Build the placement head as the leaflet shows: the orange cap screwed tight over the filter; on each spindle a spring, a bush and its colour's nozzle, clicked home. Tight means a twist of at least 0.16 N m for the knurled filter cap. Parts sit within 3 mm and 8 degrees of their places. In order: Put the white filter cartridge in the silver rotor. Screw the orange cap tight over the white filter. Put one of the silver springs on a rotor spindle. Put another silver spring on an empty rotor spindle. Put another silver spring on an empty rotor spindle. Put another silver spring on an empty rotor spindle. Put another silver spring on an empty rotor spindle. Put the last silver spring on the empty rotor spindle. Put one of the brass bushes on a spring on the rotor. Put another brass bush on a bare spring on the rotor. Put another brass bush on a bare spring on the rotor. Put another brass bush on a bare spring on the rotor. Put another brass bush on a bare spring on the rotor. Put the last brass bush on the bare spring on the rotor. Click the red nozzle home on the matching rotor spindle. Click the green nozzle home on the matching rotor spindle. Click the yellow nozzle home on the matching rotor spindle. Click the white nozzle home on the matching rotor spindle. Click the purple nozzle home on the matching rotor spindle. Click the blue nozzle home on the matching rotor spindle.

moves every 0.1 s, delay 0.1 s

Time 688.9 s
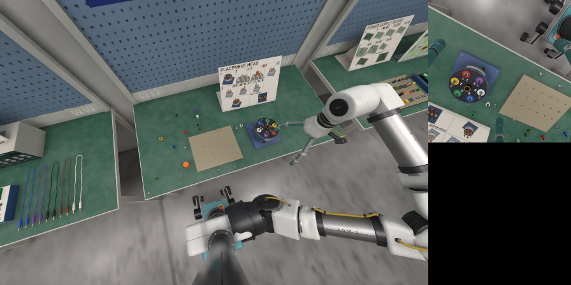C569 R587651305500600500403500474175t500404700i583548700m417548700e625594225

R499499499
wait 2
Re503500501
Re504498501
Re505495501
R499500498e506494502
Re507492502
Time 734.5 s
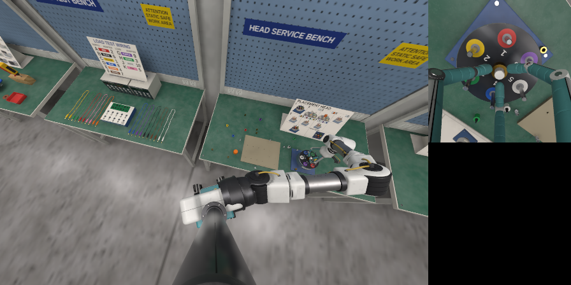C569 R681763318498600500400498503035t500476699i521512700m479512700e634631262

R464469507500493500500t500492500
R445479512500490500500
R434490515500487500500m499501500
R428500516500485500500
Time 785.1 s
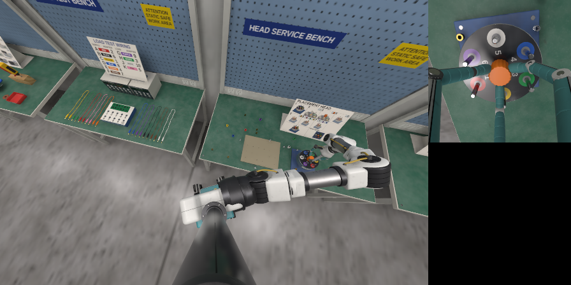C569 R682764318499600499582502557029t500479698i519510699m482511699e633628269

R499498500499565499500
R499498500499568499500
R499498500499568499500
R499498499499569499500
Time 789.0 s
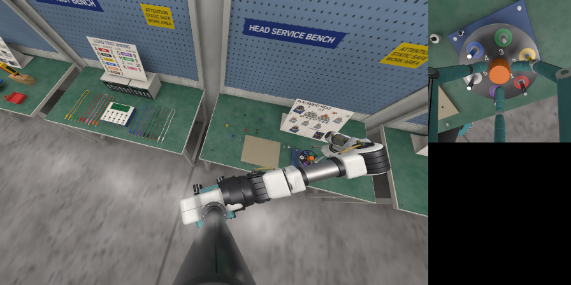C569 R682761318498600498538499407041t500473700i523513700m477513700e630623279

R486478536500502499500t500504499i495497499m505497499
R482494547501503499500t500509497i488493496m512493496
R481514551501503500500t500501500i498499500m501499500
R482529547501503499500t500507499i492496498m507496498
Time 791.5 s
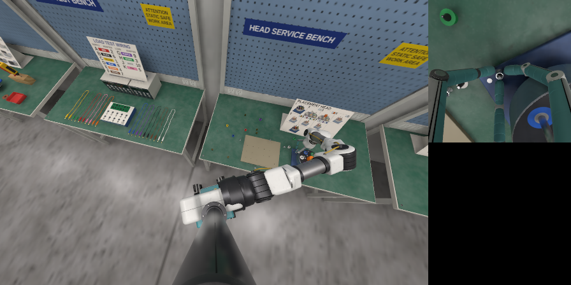C569 R673788342499600500531500405017t500485699i513507700m487507700e632650288

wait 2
R499497499501500499500t500502500i497498500m503499500
Rt500505500i496497500m505498500
Ri495497500
Rt500505500i495497500m504497500
Rt500502499i496498498m503497498
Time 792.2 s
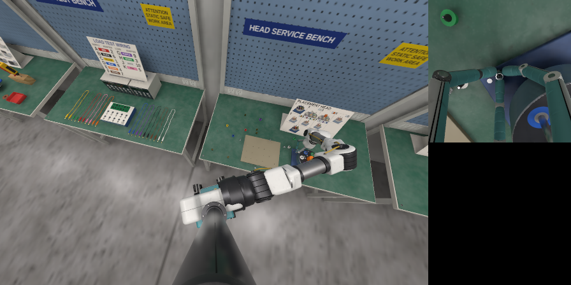C569 R673788342500600501531501405010t500489700i510505700m490506700e632649288

Rt500506497i492495496m509495496
hold
Rm508496497
Rt500505499
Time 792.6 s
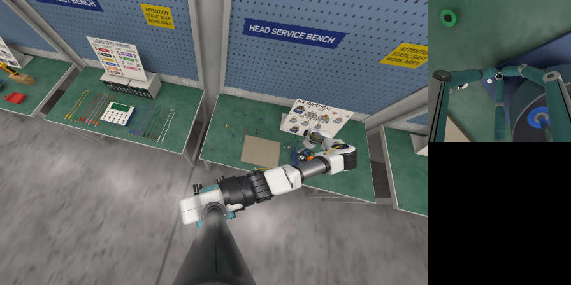C569 R673788342500600501531501405008t500490699i509505699m491506699e632649288

Ri492496497
hold
hold
R498490499
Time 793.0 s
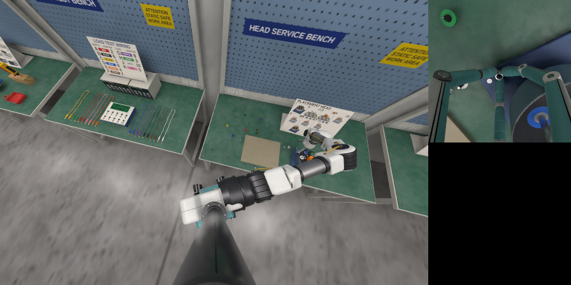C569 R673788342500600501531501405008t500489699i509505699m491506699e632649288

R499481499
R499467499
R499456498500499500500
R499445497500495500500
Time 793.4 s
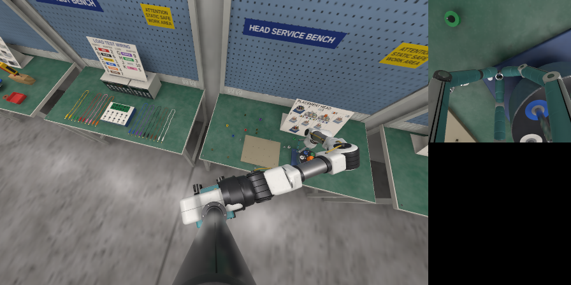C569 R673784342500600501531501405008t500489699i509505699m491506699e632645287

R500438494499490500500
R502437487499485499500
R504440479499481499500
R508450469499479499500
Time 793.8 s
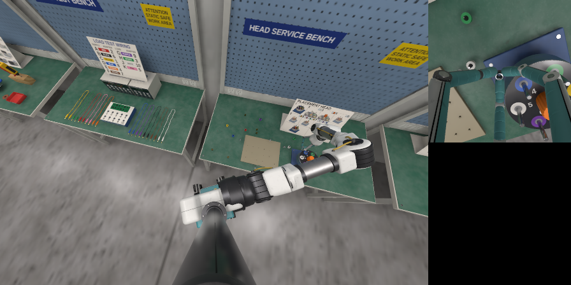C569 R674766340501600501539500408008t500489699i509505699m491505699e630629286

R511462461499478499500e495471480
R514477453499477499500e499483480
R516488449499477499500e501490479
R517497445499478500500e504498478
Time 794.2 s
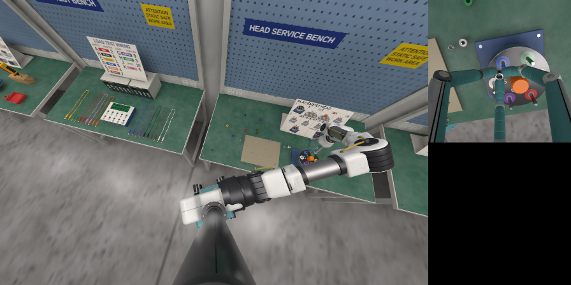C569 R678752328503600500562499422008t500489699i509505699m491505699e627615278

R516502445499480500500
R515506449499483500500
R513509456499486499500
R509512469499490499500
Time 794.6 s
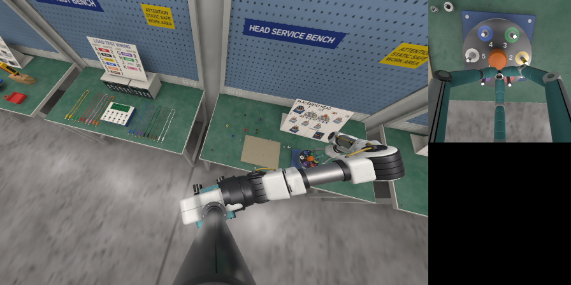C569 R683753313503600500577498436008t500489699i509505699m491506699e628613273

R505514481
R501511491
hold
hold
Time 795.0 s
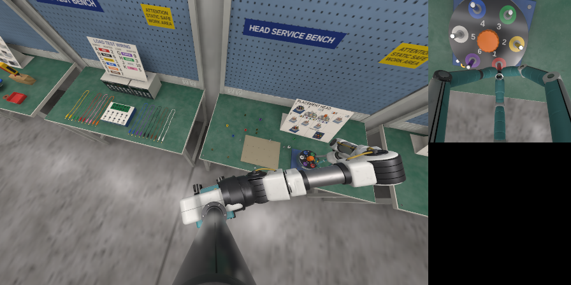C569 R685757305503600500582497443008t500489699i509505699m491506699e629616270

hold
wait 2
R499499500
R499500500
R499502500
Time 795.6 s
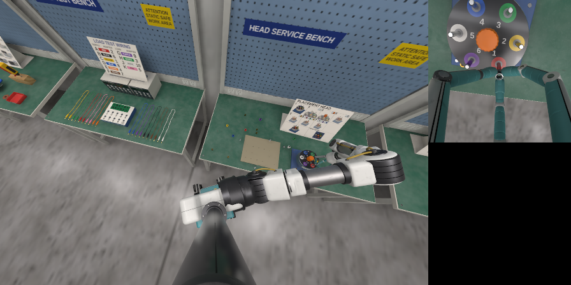C569 R685758305503600500582497443008t500489699i509505699m491506699e629616270

R499504500
R499505499
R499504499
R498503499
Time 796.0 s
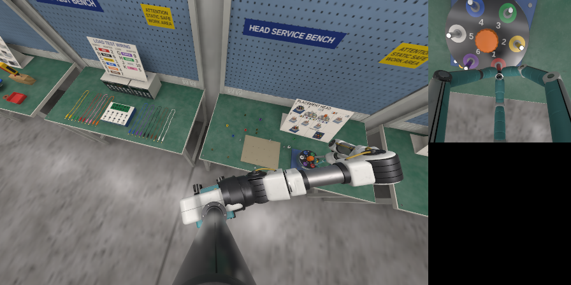C569 R685760305503600500582497443008t500489699i509505699m491506699e629617271

hold
hold
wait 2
R499504499
R499511499i493495497m507495497
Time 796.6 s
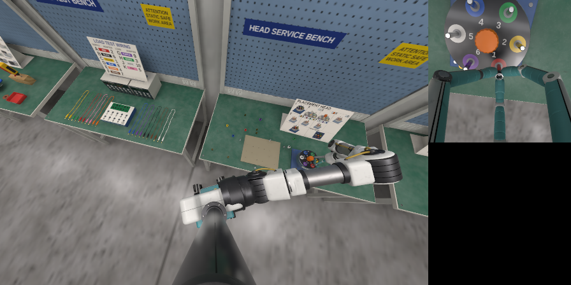C569 R685760305503600500582497443008t500489699i509505699m491506699e630618271

R499516500
R499518500
R499516500
R498514500t500504498i495497498m505497498
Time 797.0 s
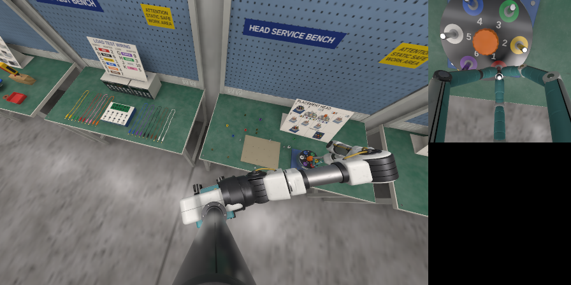C569 R685765305503600500582497443008t500489699i509504699m491505699e631621272

Rt500501499i498499499m502499499
R498504499t500499500i501500500m499500500
R499500499t500499500i501501500m499501500
Rt500498500i502501500m498501500
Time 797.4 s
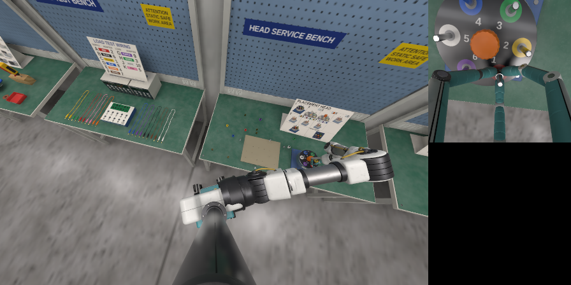C569 R685769305503600500582497443010t500488699i510505699m490506699e631624273

Rt500497500i502501500m498501500
Rt500497500i503502500m497501500
Rm498501500
hold
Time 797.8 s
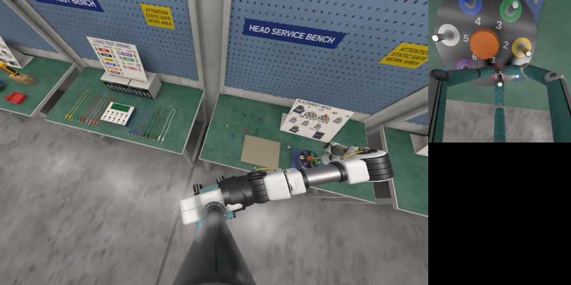C569 R685769305503600500582497443018t500485699i513507700m487507699e631624273

Ri501501500
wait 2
R498488499
R497476500500499500500t500497501i502502500m497502500
R495461503500498500500
R489453508500496500500t500497500i502501500
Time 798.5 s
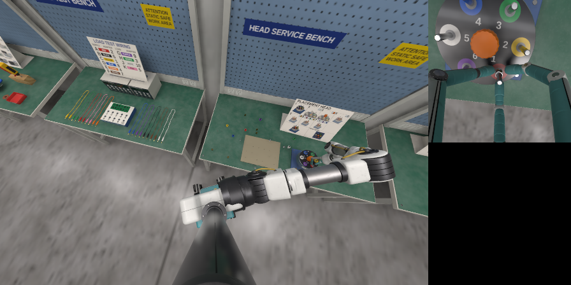C569 R685766305504600500582497443020t500484699i514508700m486508699e631622273

R479457522500494500500
R468469535500491501500
R459486547500488501500
R456499553499485501500
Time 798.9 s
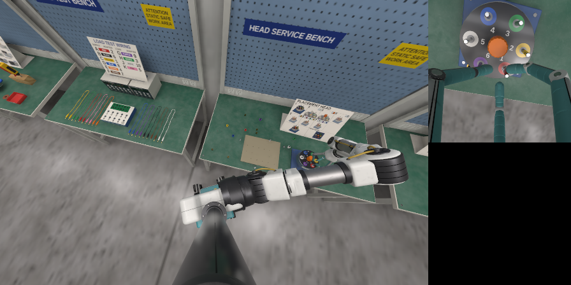C569 R679753312503600500586497449025t500481699i516509700m484509699e627611272

R455509554499484501500
R455515554500483501500
R457521552501482501500
R458528550501482502500
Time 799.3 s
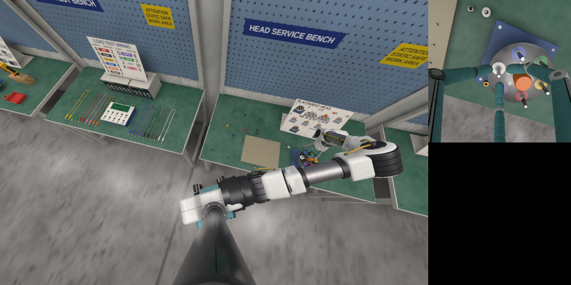C569 R667755327503600499593497463025t500481699i516509700m484509699e627613277

R461537546500482501500
R466545541500483501500
R472552532501485501500
R479556523501487501500
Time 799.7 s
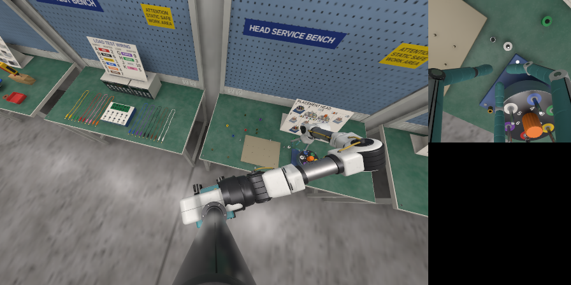C569 R654766343501600499598499482025t500481699i516509700m484509699e630625284

R486555514501490500500
R492550507501493500500
R496539502501496500500
R498528499
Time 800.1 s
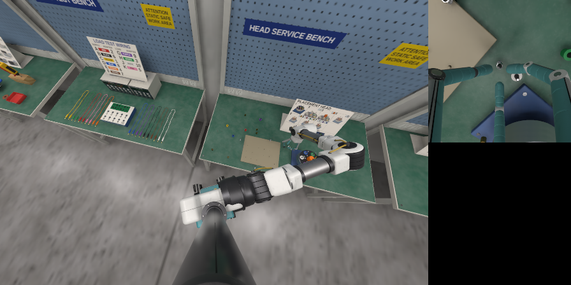C569 R649784349500600499600500495025t500481699i516509700m484509699e632643287

R498515498
R499506498
hold
R499499499
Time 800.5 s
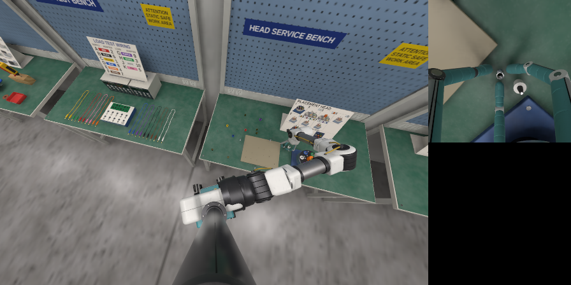C569 R649791350500600500600500497025t500481699i516509700m484509699e632650287

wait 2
Ri499500500
Rt500504499i494497498m506497498
R500498499t500502500i498499500m502499500
Rt500504500i496498500m503498500
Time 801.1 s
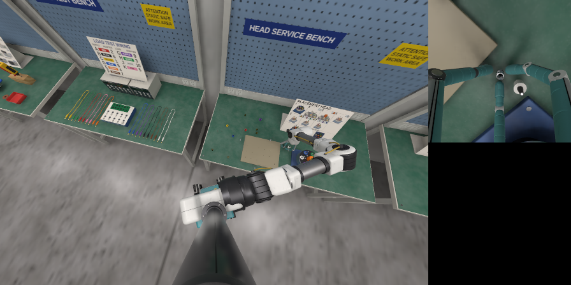C569 R649791350500600500600500497018t500484699i512507699m487508698e632650288

Rt500503501i498498501m502499501
R499499499t500504500i496498500m503498500
Rt500504500i496498500m504498500
Rt500505500i496498500m504498500
